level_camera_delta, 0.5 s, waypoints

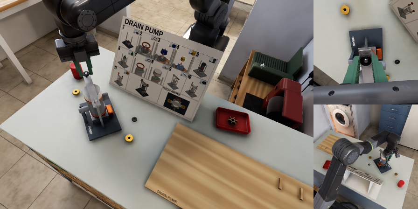R -204 443 451, -1 100 0, 91 0 42, 21. Base. Camera 646, 7 80 59, 100 -9 0

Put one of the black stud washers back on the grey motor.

R500510501500500500494
